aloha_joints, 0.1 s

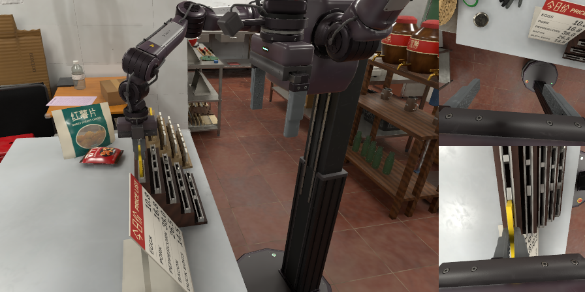R joints 92 -4 -117 50 -69 19 63, 583 -3 254, 0 0 -100, -99 11 0, 7. L joints -2 139 0 101 -75 47 109, 406 454 546, 0 0 -100, 0 -100 0, 110. Torso joints 934. Base. Camera 664 895 743, -31 -83 -46, -94 34 3
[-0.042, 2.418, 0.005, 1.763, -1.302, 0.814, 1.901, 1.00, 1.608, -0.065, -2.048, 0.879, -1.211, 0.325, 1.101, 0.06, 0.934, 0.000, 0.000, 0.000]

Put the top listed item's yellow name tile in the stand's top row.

[-0.043, 2.418, 0.005, 1.762, -1.302, 0.814, 1.901, 1.00, 1.598, -0.068, -2.052, 0.872, -1.203, 0.319, 1.099, 0.00, 0.934, 0.000, 0.000, 0.000]
